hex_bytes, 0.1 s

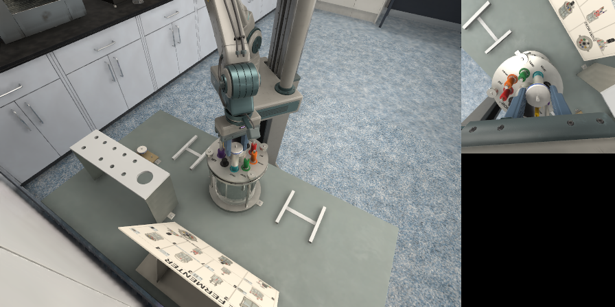R 30 518 446, 0 100 0, -90 0 -44, 40. Base. Camera 840, 2 77 64, 100 -3 0

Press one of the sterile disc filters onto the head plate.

7FF7FE7BF7FD8087FFFD3800800800
